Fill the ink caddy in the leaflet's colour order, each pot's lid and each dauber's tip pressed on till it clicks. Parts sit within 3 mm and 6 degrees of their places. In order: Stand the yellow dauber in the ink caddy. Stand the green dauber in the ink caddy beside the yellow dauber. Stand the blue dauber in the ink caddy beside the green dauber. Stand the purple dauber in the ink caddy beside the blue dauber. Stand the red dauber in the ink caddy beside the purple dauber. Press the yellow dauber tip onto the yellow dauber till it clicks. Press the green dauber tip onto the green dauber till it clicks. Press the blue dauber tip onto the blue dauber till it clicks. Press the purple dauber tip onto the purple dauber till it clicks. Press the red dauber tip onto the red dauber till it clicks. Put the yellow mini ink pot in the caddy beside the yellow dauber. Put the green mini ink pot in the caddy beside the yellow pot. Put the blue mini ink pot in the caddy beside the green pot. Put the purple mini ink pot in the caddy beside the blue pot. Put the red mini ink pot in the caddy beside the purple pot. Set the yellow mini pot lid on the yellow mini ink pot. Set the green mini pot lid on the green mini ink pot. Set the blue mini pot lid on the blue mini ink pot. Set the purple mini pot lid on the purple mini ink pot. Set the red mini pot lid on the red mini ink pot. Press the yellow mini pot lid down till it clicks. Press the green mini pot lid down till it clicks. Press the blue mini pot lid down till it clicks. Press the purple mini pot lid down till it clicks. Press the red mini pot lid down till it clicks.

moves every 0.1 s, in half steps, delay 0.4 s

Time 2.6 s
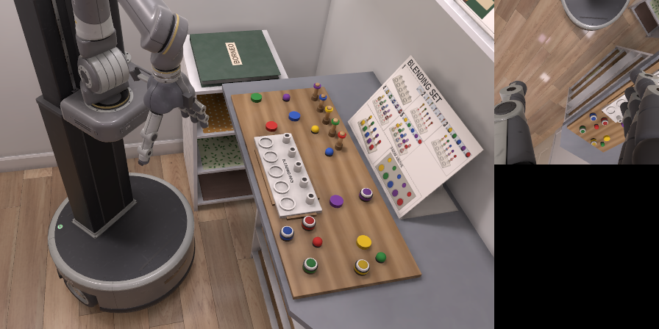C547 R467706464500600500557500582152t500408676i530590678m500590678r470590678e408624543

hold
B501500496
B502500486
B504500473
R499500498 B505500460
B507500448
R497500499 B509499439
B510499432
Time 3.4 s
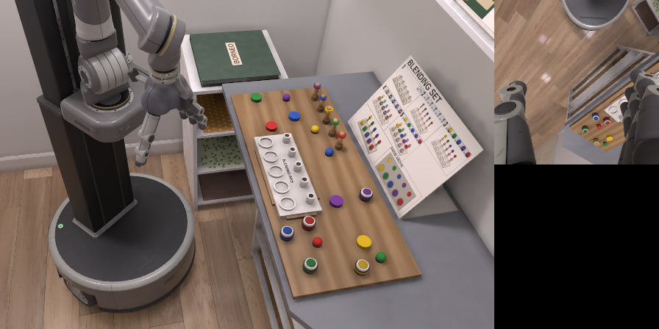C547 R465706462500600500559500581152t500408676i530590678m500590678r470590678e408624542

B510499428
B510499426
B511499427
B510499431
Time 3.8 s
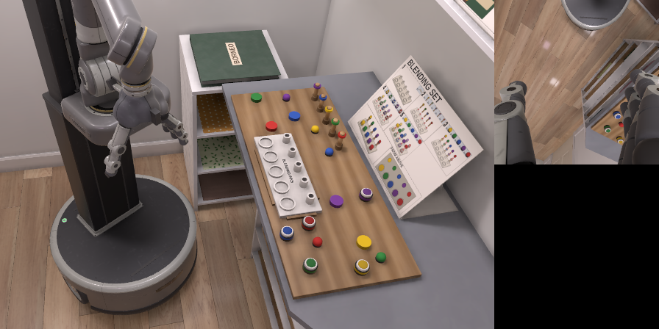C547 R451706450500600500571500570152t500408676i530590678m500590678r470590678e409624539

B509499437
B508499444
B507500454
B505500467
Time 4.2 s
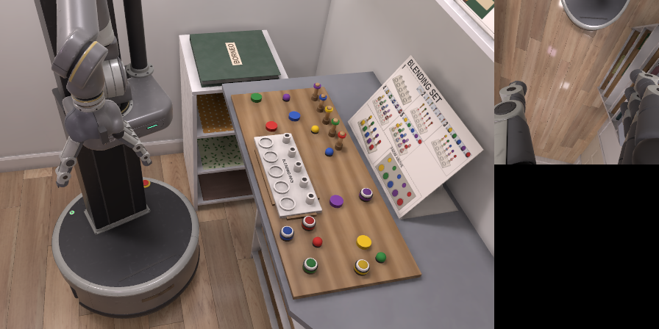C547 R430706437500600500585500552152t500408676i530590678m500590678r470590678e409624533

B503500480
B502500492
R503500501 B507500499
B518500501
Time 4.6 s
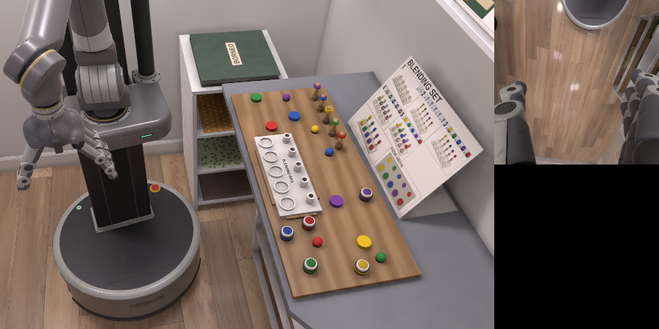C547 R413706431500600500593500538152t500408676i530590678m500590678r470590678e408624529

B532500501
B543500501
B552500501
B558500501
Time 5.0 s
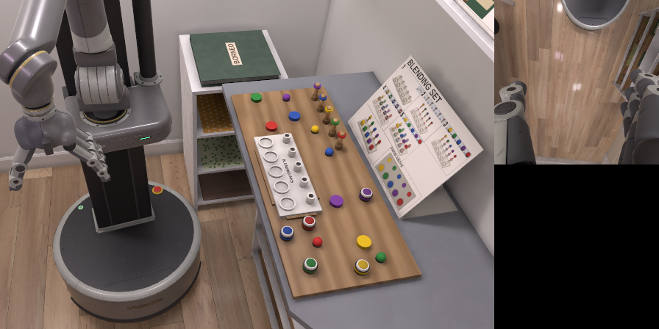C547 R412706429500600500593500536152t500408676i530590678m500590678r470590678e408624527

B562500501
B563500501
B561500501
B557500500
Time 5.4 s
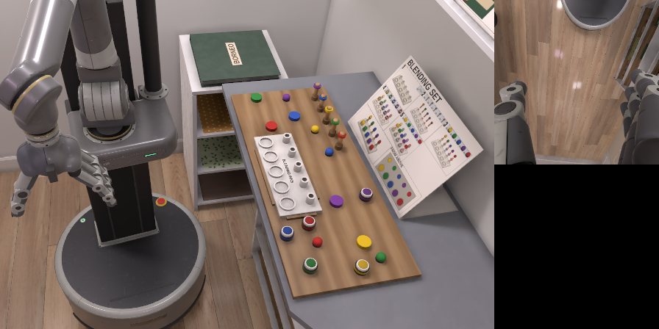C547 R419706410500600500593500536152t500408676i530590678m500590678r470590678e414624511

B549500500
B540500500
B529500500
B517500500
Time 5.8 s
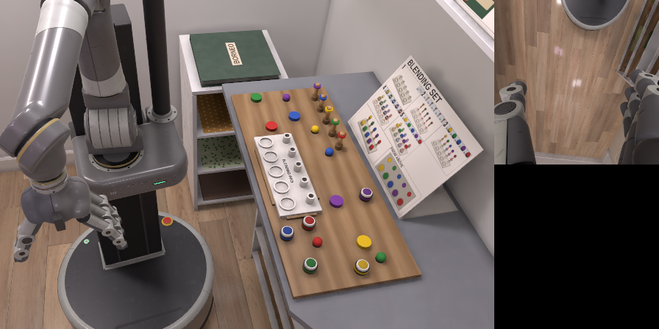C547 R429706384500600500593500536152t500408676i530590678m500590678r470590678e424624485

B506500501
B500500505
B499500512
B500500521
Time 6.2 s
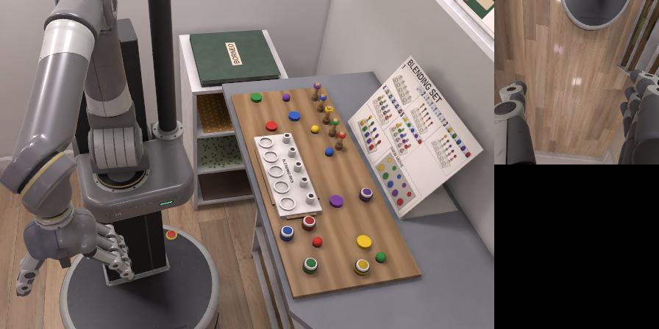C547 R435706369500600500593500536152t500408676i530590678m500590678r470590678e431624468

R502500499 B500500529
R502500499 B500500536
B500500543
R502500499 B500500549
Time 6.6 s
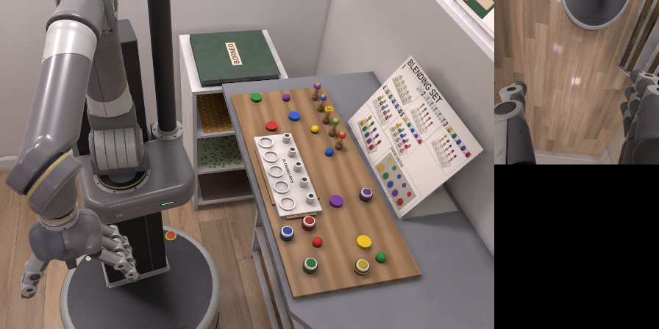C547 R438706369500600500592500538152t500408676i530590678m500590678r470590678e431624467

B500500555
B500500560
B500500566
B500500570
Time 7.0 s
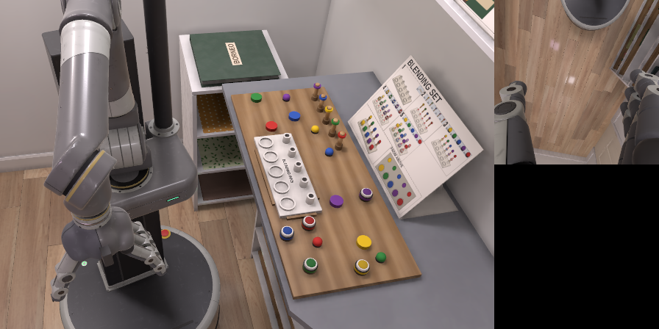C547 R452706371500600500587500549152t500408676i530590678m500590678r470590678e433624467

R501500502 B500500574
B500500577
B500500579
B500500581
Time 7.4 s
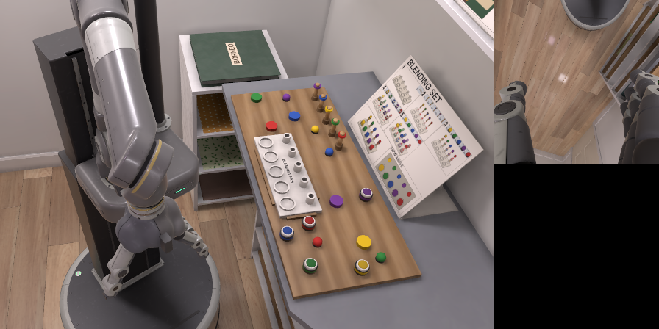C547 R473706378500600500576500565152t500408676i530590678m500590678r470590678e436624468

B500500582
B500500582
B500500582
B500500581
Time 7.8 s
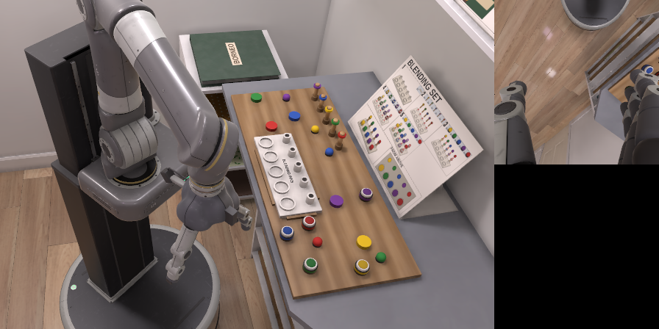C547 R496706392500600500559500581152t500408676i530590678m500590678r470590678e439624471

B500500578
B500500575
B500500572
B500500568
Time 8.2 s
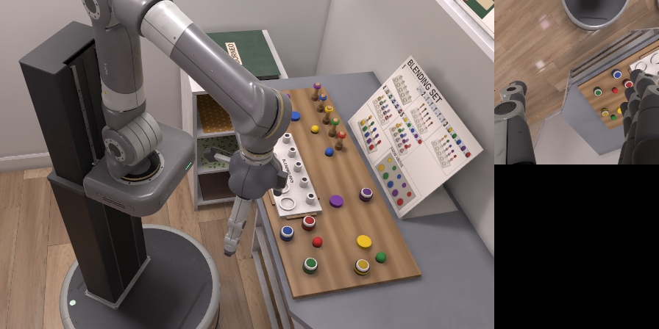C547 R517706412500600500536500593152t500408676i530590678m500590678r470590678e441624474

B500500563
B500500558
B500500552
B500500545
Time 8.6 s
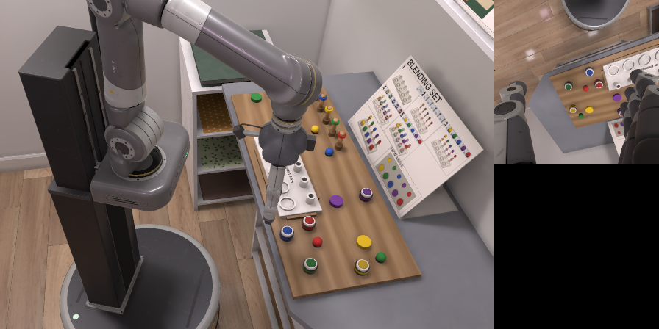C547 R530706434500600500514500599152t500408676i530590678m500590678r470590678e443624478

R499500498 B500500538
B500500532
B500500525
B500500517
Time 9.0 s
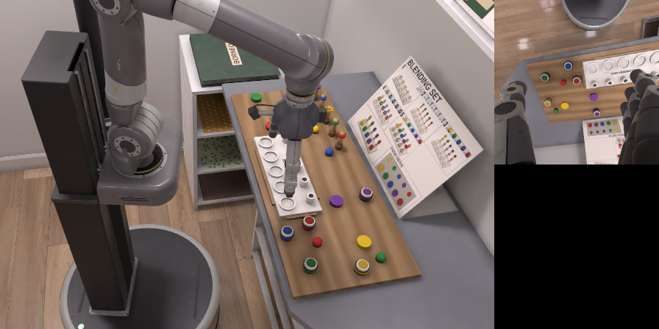C547 R537706453500600500497500600152t500408676i530590678m500590678r470590678e443624481

R499500498 B500500509
hold
hold
hold
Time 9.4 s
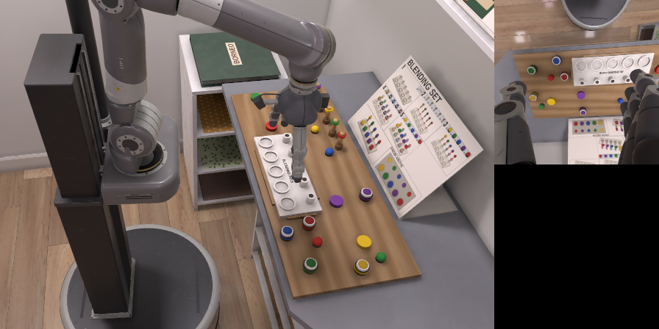C547 R539706463500600500488500599152t500408676i530590678m500590678r470590678e443624483

Ri500502499r500502499
Ri500510495r500510495
Ri500520490r500520490
Ri500523487r500523487
Ri500525484r500525484
Ri500516489r500516489
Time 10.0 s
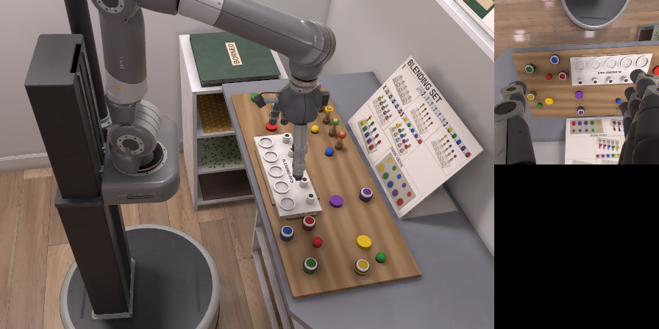C547 R539706464500600500487500599152t500408676i530591678m500590678r470591678e443624483

Ri500511491r500511491
Ri500504496r500504496
hold
R502496506500498500500t500508500m500493500
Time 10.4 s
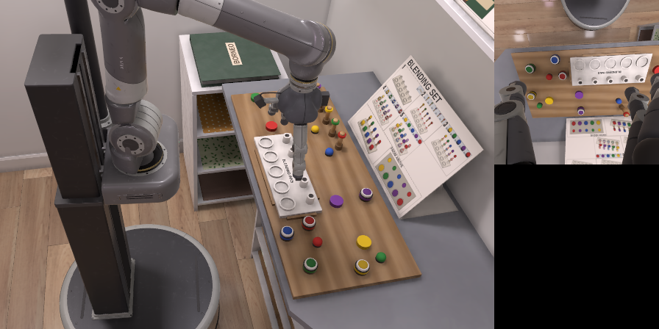C547 R539706464500600500487500599152t500407676i530618663m500590678r470618663e443624483

R505488513500496500500t500512500m500488500
R513484527500492500500t500511500m500489500
R524490549500484500500t500509499m500490499
R532498569500478500500t500508499m500490499
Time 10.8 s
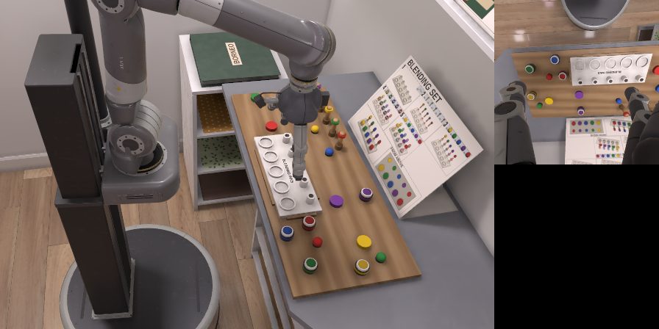C547 R539706464500600500487500599152t500407676i530624657m500590678r470624657e443624483

R538504584502474499500t500507500m500489500
R540508590503472501500t500507500m500488500
R541510591503470501500t500507500m500488500
R541514591502470499500t500507500m500488500
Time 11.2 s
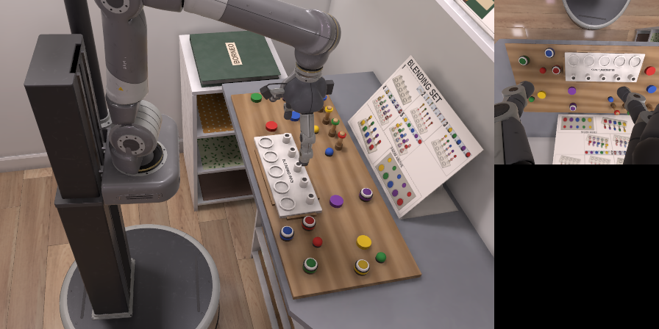C547 R543704472500600500478500598131t500421676i530624657m500575678r470624657e445624483

R540516590502470499500t500508500m500488500
R542516589502470499500t500508499m500488500
R542520589502472499500t500509500m500488500
R539522588502472499500t500509500m500488500
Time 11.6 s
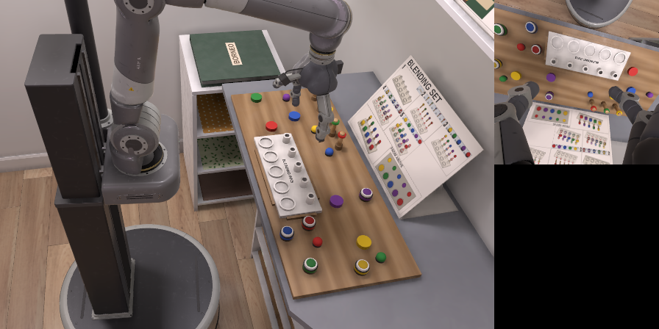C547 R552706492499600501457499590109t500429676i530624657m500561678r470624657e453625485

R539524588502472499500t500510500m500488500
R541528587502472499500t500510500m500488500
R541530587502472499500t500510500m500488500
R538532586503472501500t500510500m500490500
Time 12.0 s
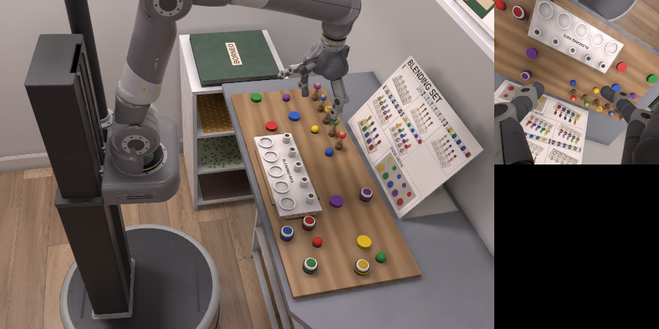C547 R561710512498600501438498579087t500437676i530624657m500547678r470624657e465627489

R538536584503472501500t500511500m500495500
R539542581502474499500t500512500m500496500
R536548580502474499500t500512500m500498500
R535554577504476499500t500512500
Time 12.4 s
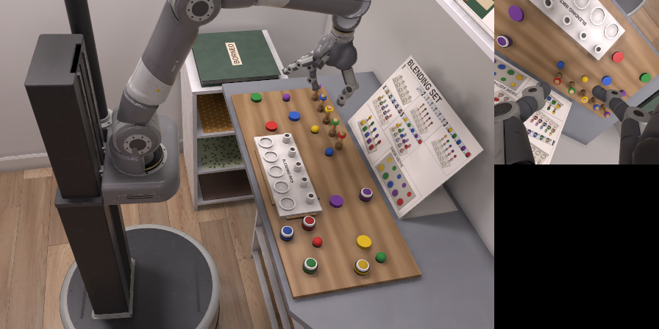C547 R570716531497600501423497563062t500448676i530624657m500534678r470624657e479632494

R532562569502478499500t500503499m500496499
R527568556502480499500t500511497i500496504m500482494r500496504
R518570540501486497500t500505500i500501500m500501500r500501500
R511560522501492497500t500510498i500497503m500490497r500497503
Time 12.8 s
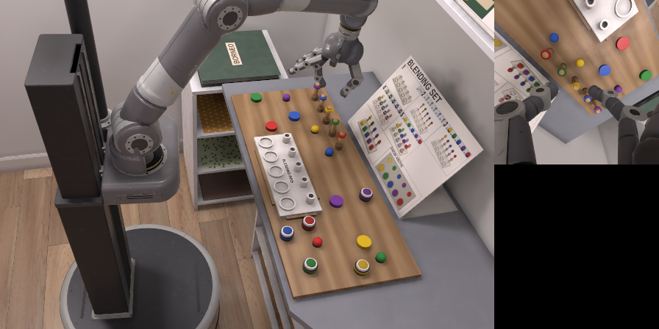C547 R578726550495600501411495546045t500460676i530624657m500529678r470624657e493640502

R504544509t500501501i500501499m500510503r500501499
R503526501i500501499r500501499
R502512499i500503497r500503497
hold
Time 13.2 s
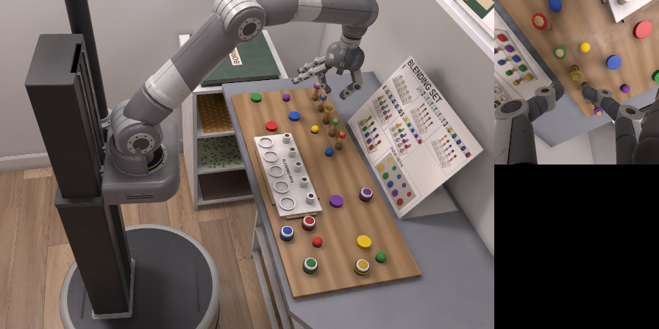C547 R583741561495600501406495534029t500469675i530624658m500521676r470624658e503650509

Ri500503497r500503497
Ri500504496
R497514499i500504496r500504496
R497544497
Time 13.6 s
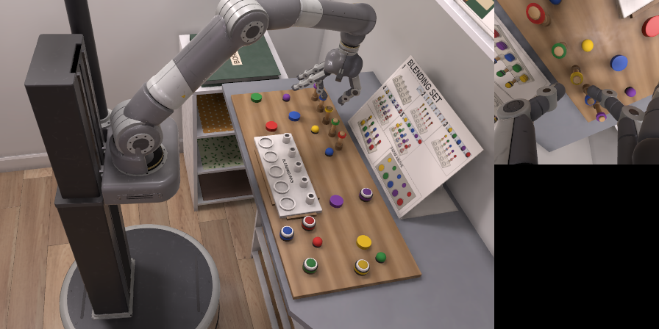C547 R583746562496600501406496534035t500470676i530622659m500528678r470622659e505652510

R497558497i500504496
R497544499r500504496
R497524499
hold
hold
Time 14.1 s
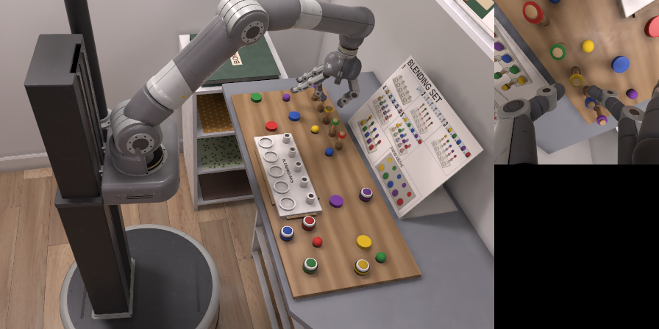C547 R583750561496600501406496533035t500469676i530622659m500528678r470622659e506653510

hold
hold
R500502500t500505500i500503497m500495500r500503497
R502504499
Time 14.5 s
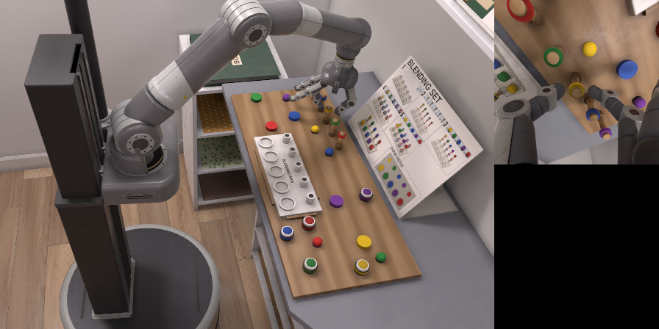C547 R583757561496600501406496534035t500469676i530622659m500528678r470622659e507654510

hold
Rt500505500m500495500
R499500498t500504500m500495500
Rt500504500
R500500500t500501500i500503497m500497499r500503497
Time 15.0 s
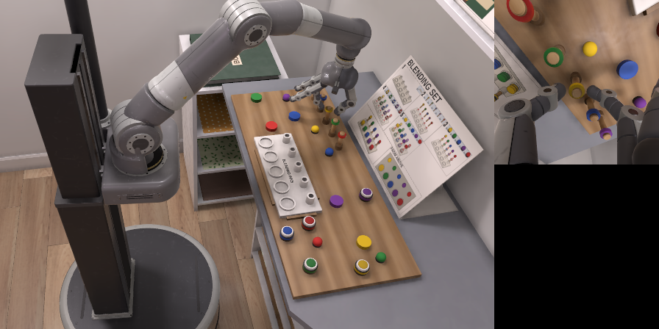C547 R583757561496600501406496534030t500472676i530621660m500525678r470621660e508654510

Rt500505498i500501499m500491496r500501499
Rt500509497i500497502m500484494r500497502
Rt500511496i500494505m500483494r500494505
Rt500511496i500493506r500493505
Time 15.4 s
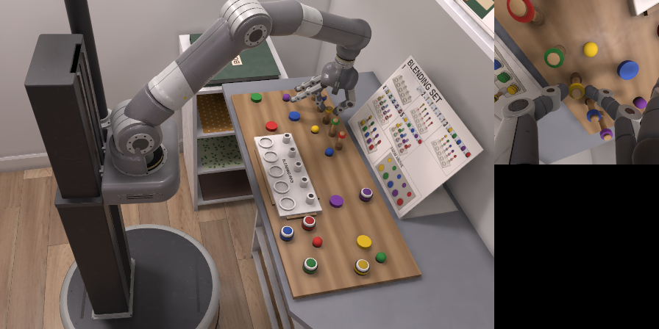C547 R583757561496600501406496534023t500476676i530621660m500522678r470621660e508654510

R500498500t500512496i500495504m500484494r500495504
R500490500i500496503r500496503
R499476498t500511496i500496502r500494504
R497460497r500497502
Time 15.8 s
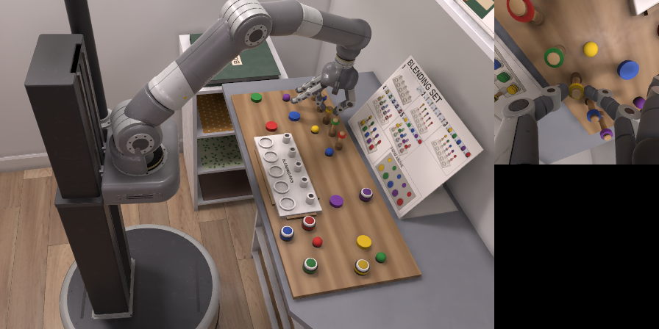C547 R583757561496600501406496534020t500476676i530615665m500520677r470615665e508654510

R488450492
R467448472500502500500i500494503r500499501
R445454453i500492505r500498501
R431464441501502502500
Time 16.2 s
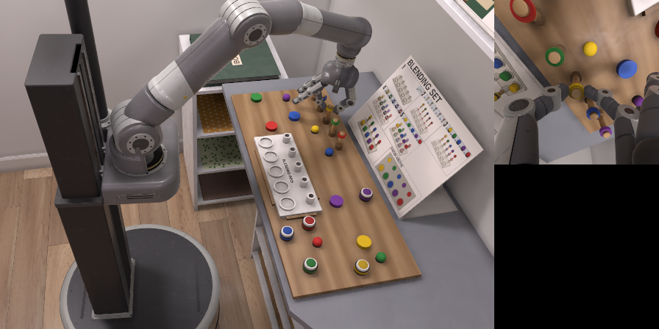C547 R583755561496600501406496534020t500477675i530610669m500520677r470610669e507654510

R426474439501504502500i500494503r500499500
R426484439i500498501r500498501
R424490438498502501500i500499500r500497502
R427496441499504503500i500498500r500495502
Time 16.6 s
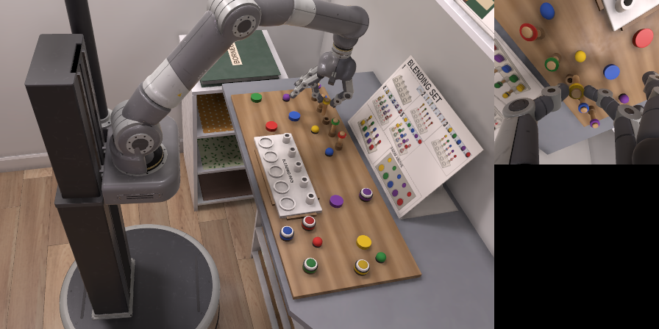C547 R576744555496600502406496534020t500477675i530604672m500520677r470607671e498645505

R433502445
R448510456499502503500i500497501r500498501
R465516471i500498501r500496502
R484516487
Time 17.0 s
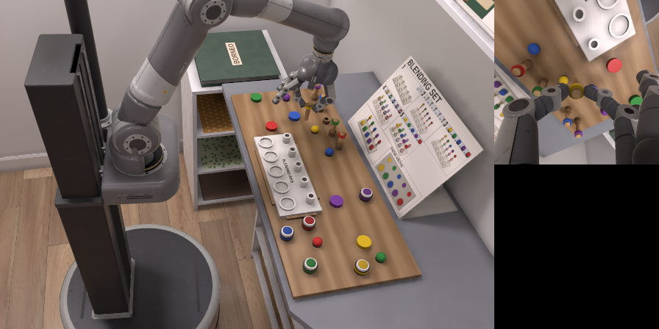C547 R560740542497600502407496536020t500477675i530599675m500520677r470604672e482633496

R496512495
hold
Rr500498501
hold
